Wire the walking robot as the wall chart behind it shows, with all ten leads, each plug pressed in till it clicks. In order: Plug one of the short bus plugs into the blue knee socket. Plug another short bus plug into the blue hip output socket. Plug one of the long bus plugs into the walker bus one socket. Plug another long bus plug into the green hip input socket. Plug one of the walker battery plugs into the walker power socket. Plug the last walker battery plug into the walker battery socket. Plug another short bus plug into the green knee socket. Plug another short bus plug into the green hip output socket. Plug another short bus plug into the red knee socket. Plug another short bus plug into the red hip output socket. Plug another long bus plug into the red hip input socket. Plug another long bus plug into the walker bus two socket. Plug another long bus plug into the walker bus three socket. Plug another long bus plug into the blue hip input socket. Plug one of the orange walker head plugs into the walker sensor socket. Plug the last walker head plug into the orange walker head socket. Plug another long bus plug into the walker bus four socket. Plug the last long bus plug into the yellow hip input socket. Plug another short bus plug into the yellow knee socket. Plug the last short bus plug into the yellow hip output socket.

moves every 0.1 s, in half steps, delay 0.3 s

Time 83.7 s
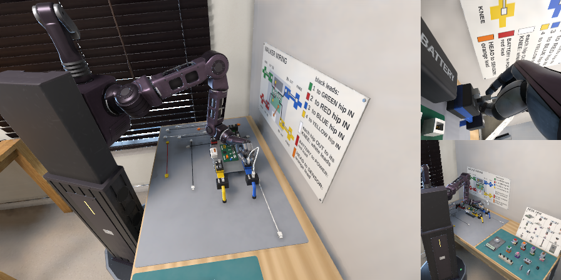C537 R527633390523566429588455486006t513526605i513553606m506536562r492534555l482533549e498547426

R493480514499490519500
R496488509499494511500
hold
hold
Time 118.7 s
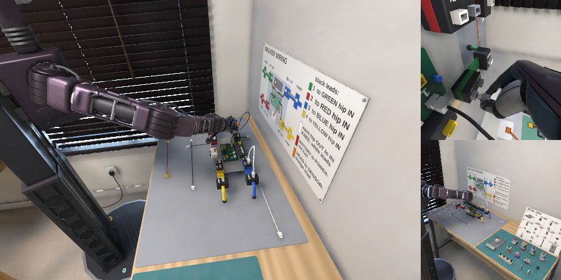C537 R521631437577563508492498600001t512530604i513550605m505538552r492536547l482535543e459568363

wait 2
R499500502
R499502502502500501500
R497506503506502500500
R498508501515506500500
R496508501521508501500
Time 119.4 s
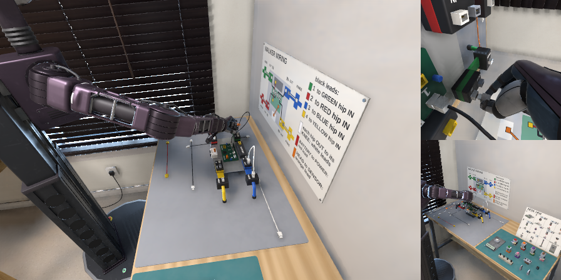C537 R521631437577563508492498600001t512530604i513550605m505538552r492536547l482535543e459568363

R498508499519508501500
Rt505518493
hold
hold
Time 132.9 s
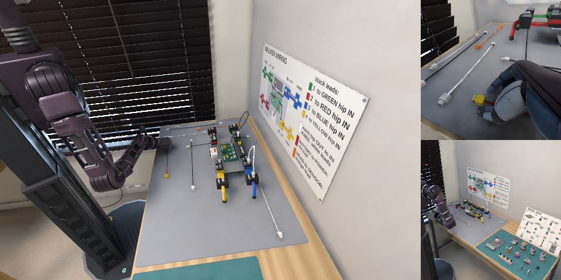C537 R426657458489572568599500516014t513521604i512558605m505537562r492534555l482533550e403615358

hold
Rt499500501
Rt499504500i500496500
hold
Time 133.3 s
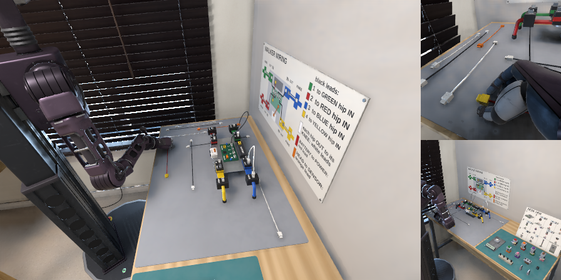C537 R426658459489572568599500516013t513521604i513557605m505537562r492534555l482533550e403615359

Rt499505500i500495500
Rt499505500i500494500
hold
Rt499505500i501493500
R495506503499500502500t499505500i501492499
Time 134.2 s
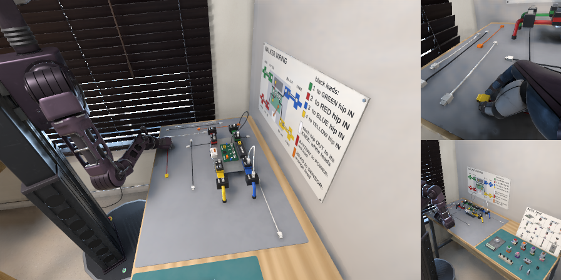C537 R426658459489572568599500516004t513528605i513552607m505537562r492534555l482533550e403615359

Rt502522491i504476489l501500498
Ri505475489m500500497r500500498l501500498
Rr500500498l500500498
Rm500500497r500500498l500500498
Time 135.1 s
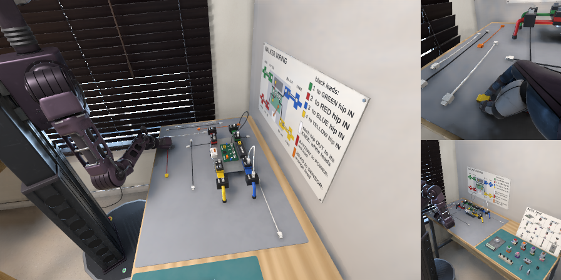C537 R426658460489572568599500516002t513529604i513551606m506537556r492534550l482533545e403615360

R513474478496498493500t502518493i504479491m500500498r499501499l500501499
R521470463493498488500t501512496i503485495
R530474449490496484500t501510497i502487496m500501498r500501499
R538478434489496480500t501511497r500501499
R544484426486496479500e533466437
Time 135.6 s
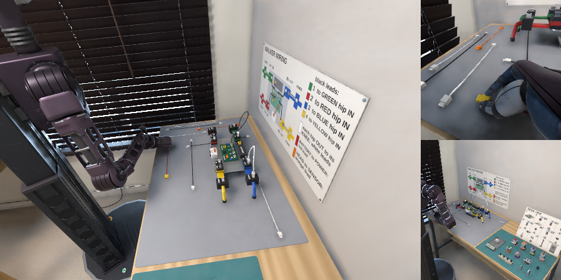C537 R427655457490574567599498516002t513529605i513550606m506537554r492534549l482534543e405614357

R546488424486494479500t501513496i502486495r500501499e535462437
R546490424484494479500t501512496i502487496e533458437
R546492424484494479500e530456440
R550492424484492477500
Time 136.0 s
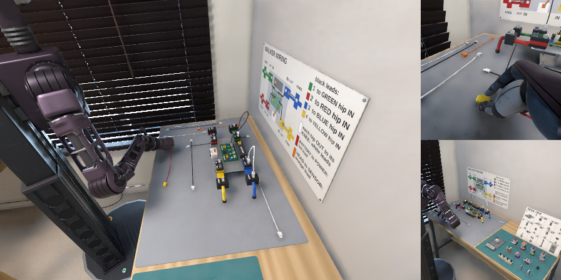C537 R435651444498579561597487520004t513527605i513550606m506538552r492535547l482535543e411609346

R551492426484488479500
R550494433483484482500
R552494440481478484500
R553494457482474486500
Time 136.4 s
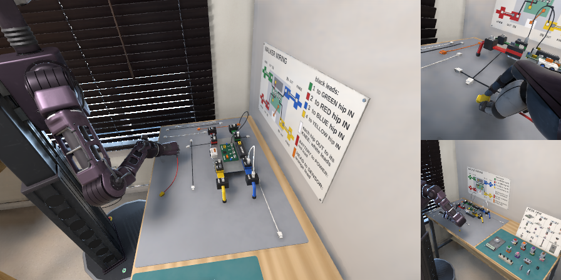C537 R445649428508585552593475526004t513528605i513550606m506538552r492536547l482535543e417600334

R550490476481472484500
R547484491481474482500
R546478502480478479500
R543476507480480479500
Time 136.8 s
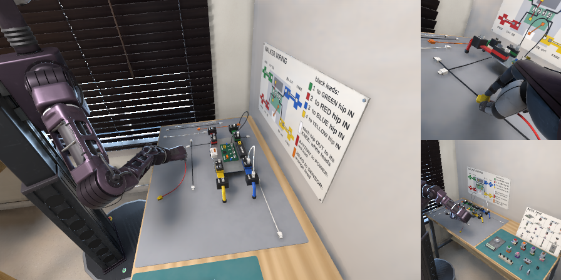C537 R457648415511590542583468545004t513528605i513550607m506538552r492536547l482535543e427587325

R541474508479480477500
R542472509477482475500
R542472509477482475500
R540472512477482475500
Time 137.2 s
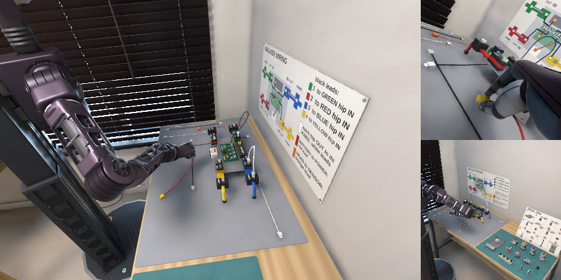C537 R466645415518593532572465561004t513528605i513550606m506538552r492536547l482535543e433582326

R540472512479484475500
R539472512479484475500e527478516
R539474512477484475500
R539474512477482475500
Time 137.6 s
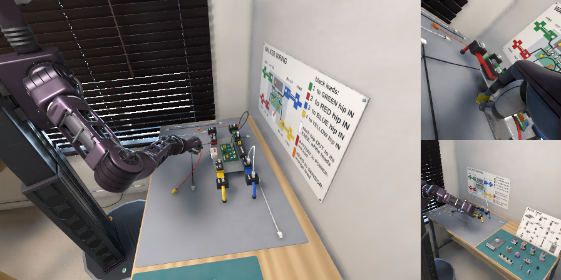C537 R476638416533593519554465576004t513528605i513550606m506538552r492536547l482535543e440577330

R539476512477482475500
R538476511477480477500
R536480511477480477500
R536482511478480479500
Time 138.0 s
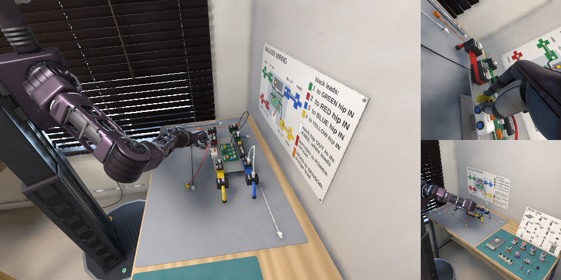C537 R483634418545589511541469586004t513528605i513550607m506538552r492536547l482535543e444574332

R534486512480478479500
R532490510480476480500
R530494511483474482500
R526500512483472484500
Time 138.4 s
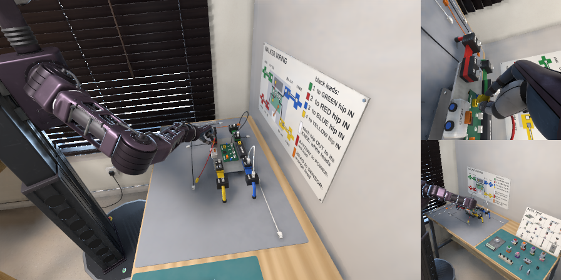C537 R493629420559581504522479595004t513528605i513550607m506538552r492536547l482535543e449570337

R523510510486472485500t502513496
R521518509488472485500t502512497
R516524506491478488500
R509528504494484491500
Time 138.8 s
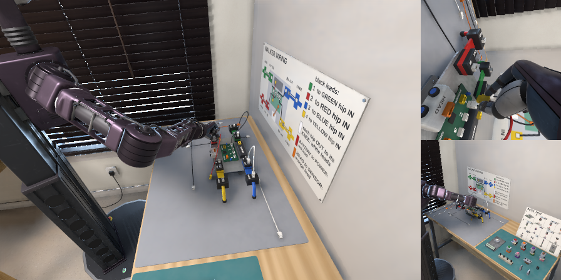C537 R498628422567574506504488599004t513528605i513550607m506538552r492536547l482535543e451568339

R503528503t500512496
R501520502499496498500
R500508500
hold
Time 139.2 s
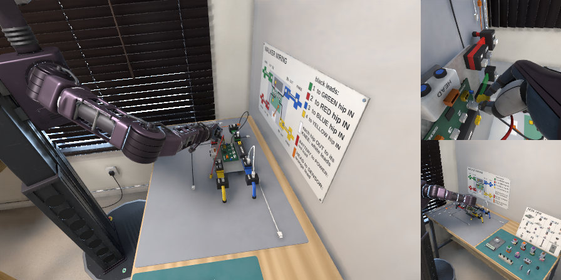C537 R502633423572568512487495599004t514528605i513550607m506538552r492536547l482535543e452569342

hold
hold
hold
hold
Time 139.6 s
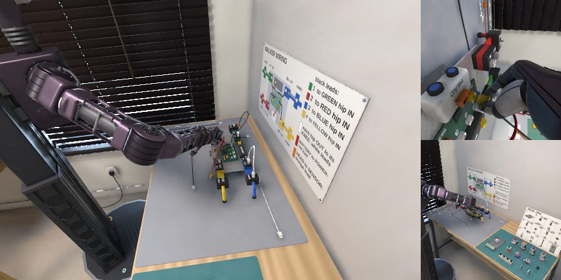C537 R503635423572568514486496599004t513528605i513550607m506538552r492536547l482535543e451571343

R496498501
hold
R498498501
hold
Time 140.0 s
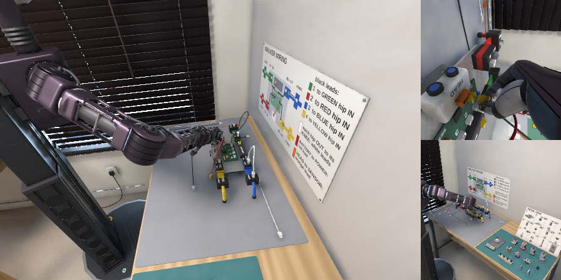C537 R503635423572568513486496599004t513528605i513550607m506538552r492536547l482535543e451571343

hold
R499502502499500502500
R501506504497502503500
R501506504497502503500
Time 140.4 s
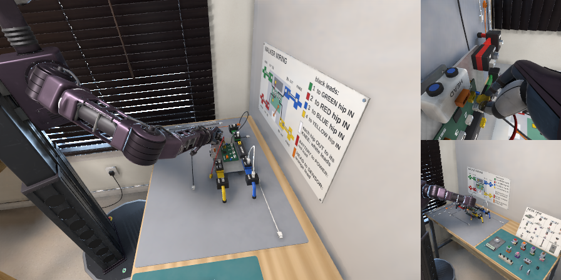C537 R503635423572568513486496599004t513528605i513550607m506538552r492536547l482535543e451571343

hold
hold
hold
hold
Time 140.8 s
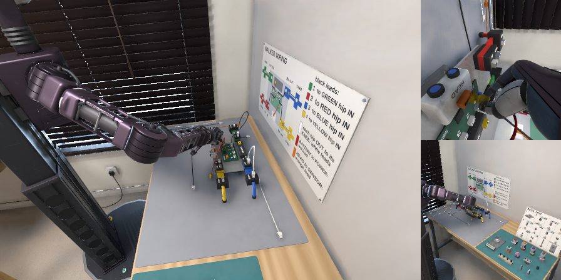C537 R503636424571569512487497599004t513528605i513550607m506538552r492536547l482535543e452571344

R498500501
R498502501
R498504501504502501500
R498508501509504502500
R498508501515508502500
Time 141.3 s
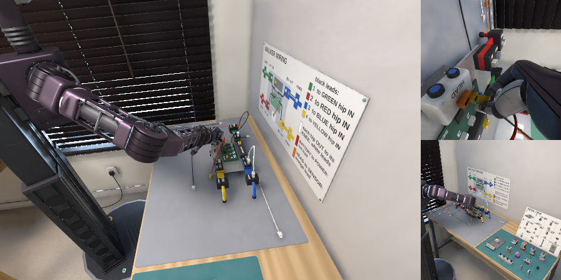C537 R503637424571570512487497599004t513528605i513550607m506538552r492536547l482535543e452571344

R498508501517510502500t502513496i503486495
R500508500513508501500t503515495i503484494
R500506500t504517494i503482493
Rt504519493i503480492
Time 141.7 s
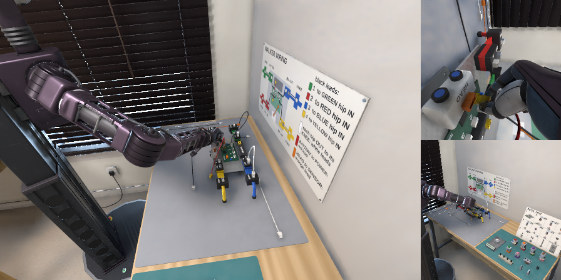C537 R503638424570570514491489599003t512528605i513551607m506538552r492536547l482535543e449577343

Rt504521492i503478491
Rt505523491i505477490
R501504502504502501500
R499506504515508502500t505522491
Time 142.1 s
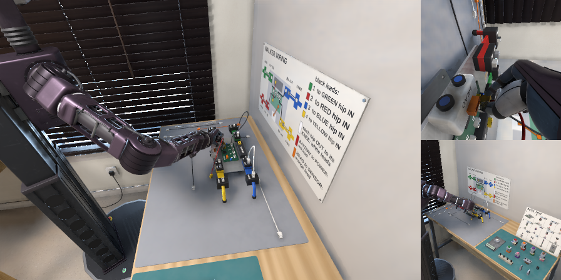C537 R503638424571569515493485599003t512528605i513550606m506538552r492536547l482535543e447579342

R499512502524512504500
R498516501526512503500
R500516500519512503500
R502514499511508503500t509522492
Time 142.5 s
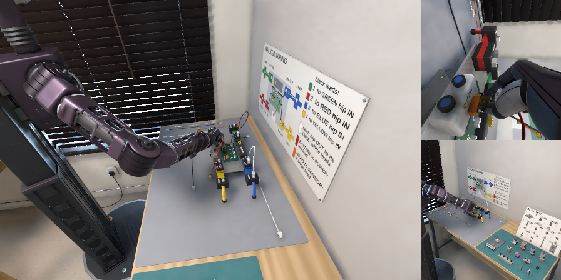C537 R503638424571569517496479598003t511528604i513550606m506538552r492536547l482535543e443584342

Rt506521492i505476489
hold
hold
R501504502
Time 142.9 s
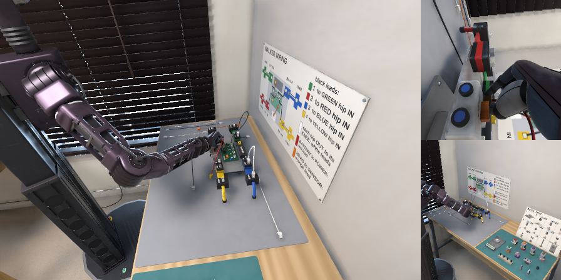C537 R503639423570568521503467594002t509529604i513550606m506538552r492536547l482535543e437591342

R501500502t505516495i503481493
Rt502505498i501493498
R501500502t500499500i500501500
Rt500497500i500503500
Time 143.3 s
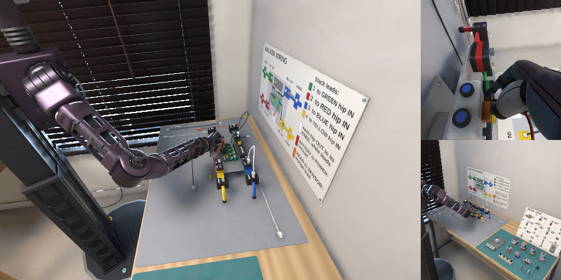C537 R503640424570568521503467594002t507530604i513550606m506538552r492536547l482535543e437591342

Rt500495500i499505499
Rt503493501i499506499m500499504r500500503l500500502
Rt505496500i500504499r500499503l500499503
R498498501i500501500m500499506r500498506l500498505
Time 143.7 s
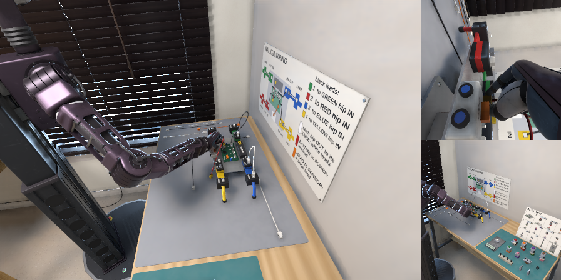C537 R503640424570568521503467594006t507527604i513553606m506538552r492536547l482535543e437591342

Ri500499500m500500503r500500503l500499503
Ri500498500r500500503l500500502
Rt501501501m500500502l500500501
Rr500499503l501499502
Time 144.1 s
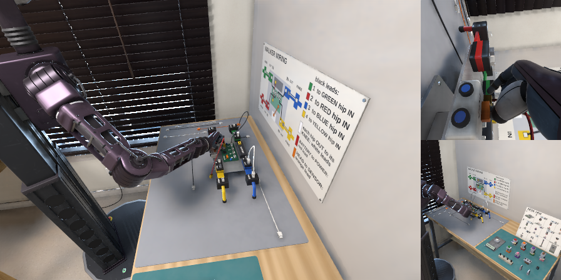C537 R503640424570568521503467594012t511522604i512558606m506537558r492534552l482533547e437590342

Rr500500502
Rm499500502r500500501
R496496501
R492492500m500500502
R482482496498502499500t500497500i500503500
R471472493496504499500m500500501
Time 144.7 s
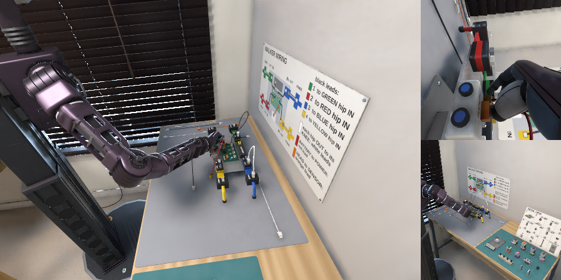C537 R503639424570568521503467594010t512523605i513556605m505536561r492534555l482532550e437590342

R456462491492510500500i500502500e509464464
R441458489485516500500e512460466
R431466483479524499500e508470475
R425484477475528498500
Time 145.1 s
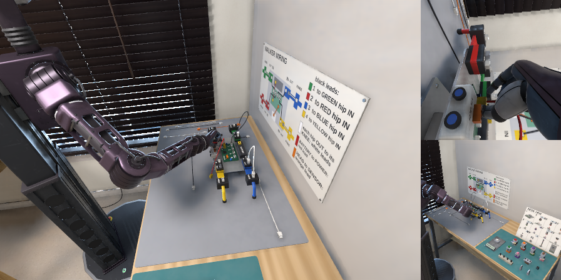C537 R500636423571568519504469595013t512521605i513558606m505536562r492534555l482532550e437588338

R430508469473530499500
R440534462471532500500
R459552457471532500500
R477558454471532500500
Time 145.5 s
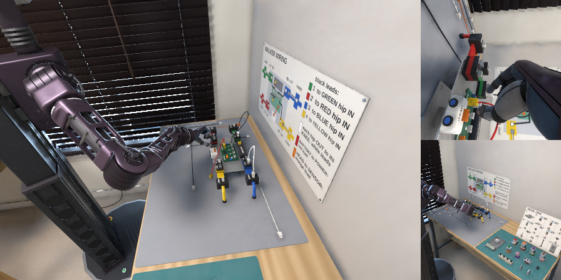C537 R485630417573569496521483596014t512520605i513559606m505536562r492534555l482532550e438584333

R496554455473532499500
R507548457473530499500
R512546460477526500500
R515542465483518498500
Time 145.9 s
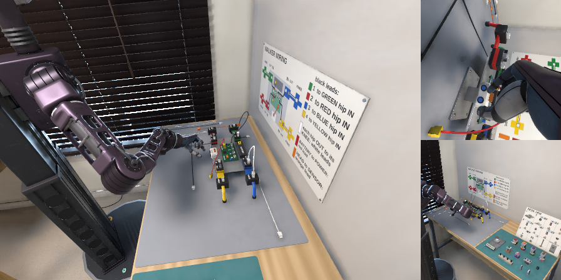C537 R478640407569565468542501591014t512520605i513559606m505536562r492534555l482532550e433591337

R516534473489512499500
R512524484
R508514492
hold
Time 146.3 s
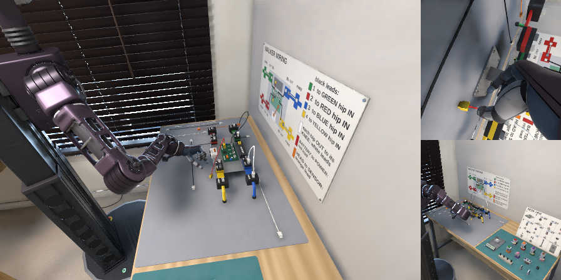C537 R481649399563558448556513582014t512520605i513559606m505536562r492534555l482532550e432595340

hold
hold
R502504499
R507508496501500498500
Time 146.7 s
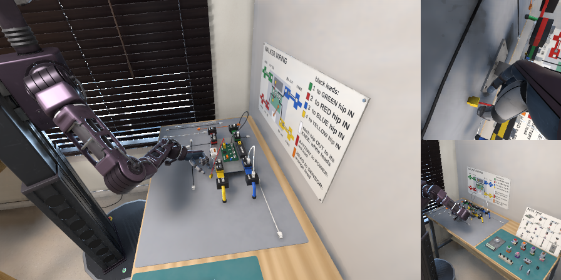C537 R483651397562558447557514581014t512520605i513559606m505536562r492534555l482532550e431595340

R512514491501500496500
R513516488501502496500
R513516488
R514514490
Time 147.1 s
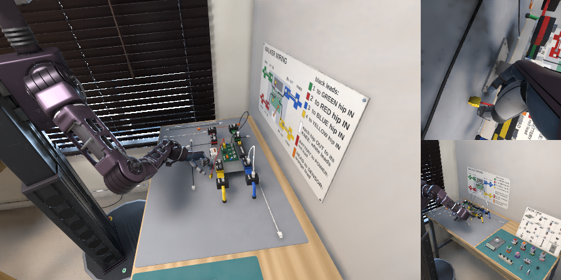C537 R484653396562557447557513581014t512520605i513559606m505536562r492534555l482532550e431595340

R510510491
R507506494
hold
hold
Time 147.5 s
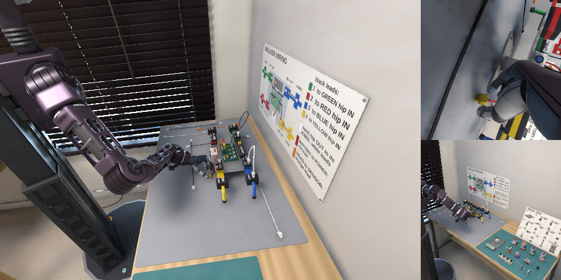C537 R487656393562557447558512581014t512520605i513559606m505536562r492534555l482532550e431596340

R499500502
Rt500507500i500494500
hold
Rt500507500i500494500
Rt500506500i500494500
Ri501494500
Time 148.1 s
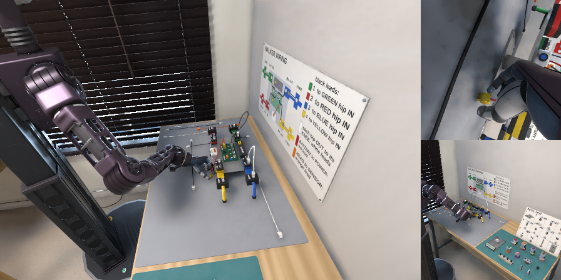C537 R487656393563557447558512581012t512522605i513557606m505536562r492534555l482532550e431596340

Rt501508497i501492497m500500499l500501500
Rt502516494i503485494m500500497r500500498l500501499
Rt503522490i504480490l500500498
Rm500500497r500500497l501500498
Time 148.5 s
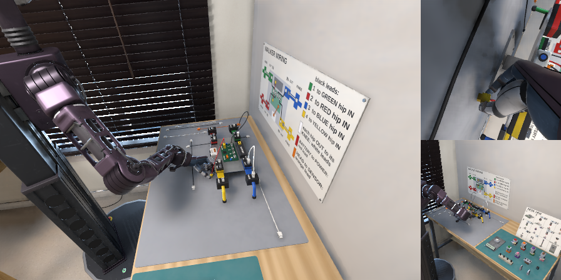C537 R487656393563557447558512581004t512527606i513552606m505536562r492534555l482532550e431596340

Ri504479491m500500497l501500498
Rr500500498l501500498
Rt502521492m500500497r500500498l500500498
hold
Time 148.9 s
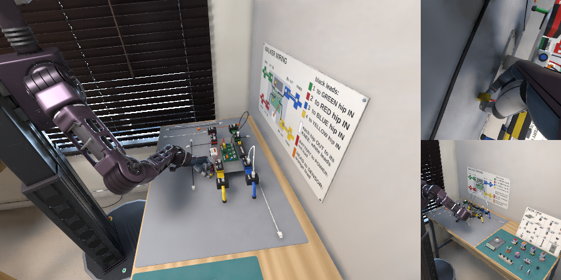C537 R487656393563557447558512581002t513529604i513551605m505537559r492534553l482533548e431596340

R498496501m500500498r499500498l500500498
R498482501502498499500m500500498r499500498e510486491
R496466499502496499500
R493450496504492499500
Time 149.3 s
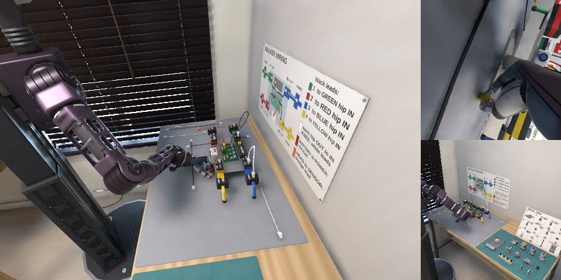C537 R487656393563557447558512581002t512529604i513551605m505537556r492534550l483533545e431596340

R488440493506488500500m500501498r500501499l500501499
R483430490508482500500
R485426490510476497500
R502428493511474495500
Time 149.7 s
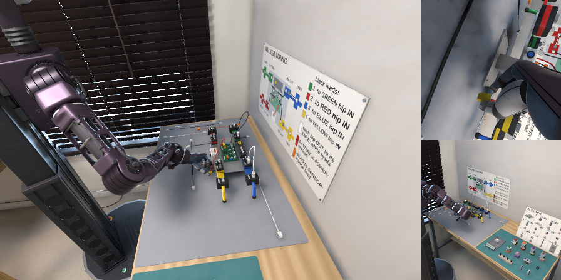C537 R486649393565558451555510583002t512529604i513551605m505537554r491534549l482533544e433589334

R527434499511472495500r500501499l500501499
R560452509511476493500
R583468517508480492500
R592484525506484492500
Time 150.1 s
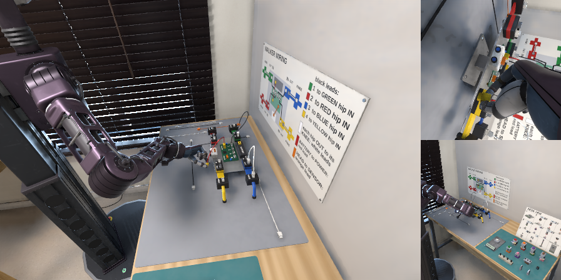C537 R485635391573560466540503592003t512529604i513551605m505538552r492535548l482534543e436576324

R590488536504482493500
R579492547505478495500
R569492556505476495500
R551492561503474495500
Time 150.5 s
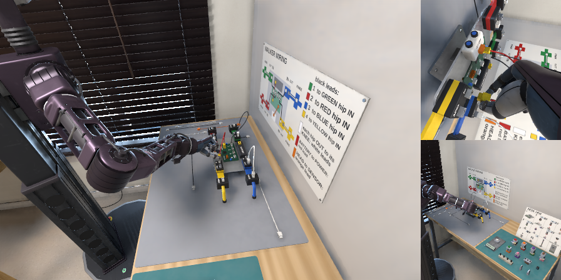C537 R500629394579557479528497596003t512529604i513551605m505538552r492535547l482535543e438573325

R540494564501474496500
R527496561501474498500
R519498557504478499500
R515502550502480499500
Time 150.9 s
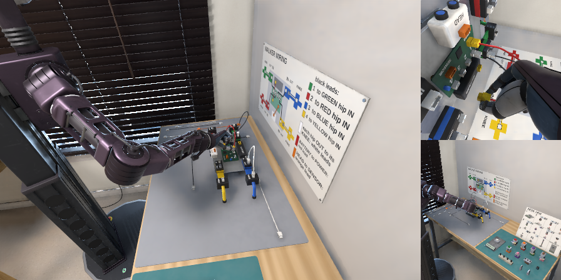C537 R514627405583555493513493599003t512529604i513551605m505538552r492535547l482535543e443577333

R513506542501482498500
R512510536501486498500
R508516529502488499500
R506520521500492500500
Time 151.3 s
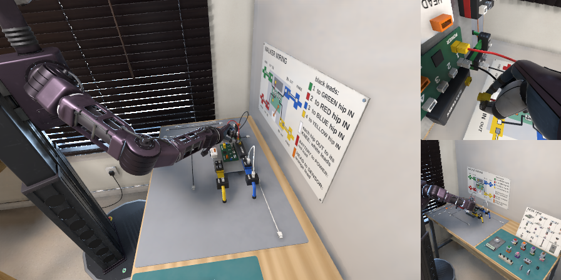C537 R520627418584554509495492600003t512529604i513551605m505538552r492535547l482535543e448578343

R501522512
R500514506500498500500
hold
hold
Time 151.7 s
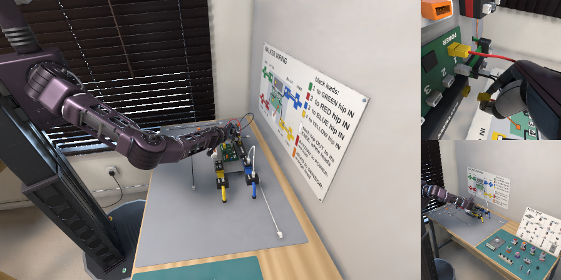C537 R522630423583553515488491599003t512529604i513551605m505538552r492535547l482535543e449580348

hold
hold
hold
R497502503505498497500
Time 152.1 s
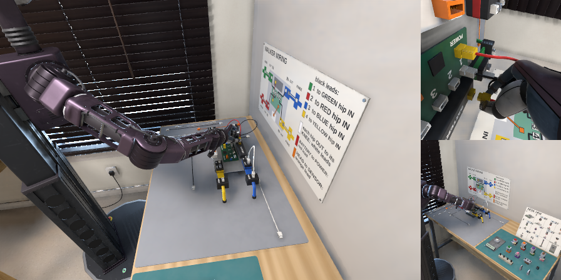C537 R522632424583553516487491599003t512529604i513551605m505538552r492535547l482535543e449581350

R498508501509498495500
R498510499
hold
hold
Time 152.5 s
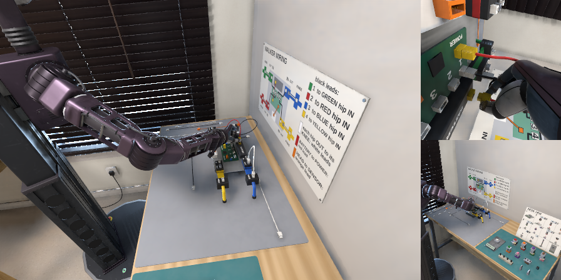C537 R522632424584552518486489598003t512529604i513551605m505538552r492535547l482535543e448582350

hold
R498502501
R498506501504502499500
R498508501508504500500
R498508501515504502500
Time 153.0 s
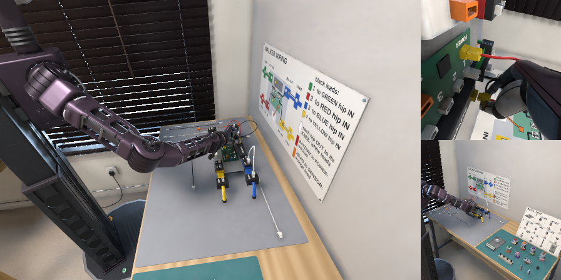C537 R522633424584551519486487598003t512529604i513551605m505538552r492535547l482535543e446586350

R498510501518504504500
hold
hold
hold
